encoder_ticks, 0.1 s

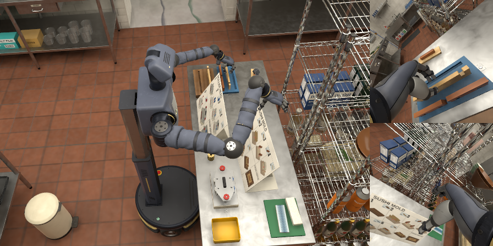R joints 95 25 -67 90 -119 97 -123, 607 -85 488, 0 0 -100, 100 0 0, 96, tips 15 -12 123, 21 106 124, 4 106 125, -13 107 122, -28 104 102. L joints 3 53 7 69 67 -51 -25, 491 596 90, 0 -1 -100, -100 -2 0, 21, tips 15 -29 125, 24 -65 126, 6 -65 125, -10 -40 66, -22 -39 60. Torso joints 896. Base. Camera 196 -1121 1758, -2 61 -79, 100 -4 -5
3131,2337,1283,3074,698,3151,651,96,15,-12,123,21,106,124,4,106,125,-13,107,122,-28,104,102,2086,2647,2123,2838,2806,1466,1766,21,15,-29,125,24,-65,126,6,-65,125,-10,-40,66,-22,-39,60,896,0,0,2048

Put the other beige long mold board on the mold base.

3131,2337,1283,3074,698,3151,651,96,15,-12,123,21,106,124,4,106,125,-13,107,122,-28,104,102,2095,2631,2115,2810,2808,1483,1741,20,15,-29,125,24,-65,125,6,-65,126,-10,-40,65,-21,-38,60,896,0,0,2048
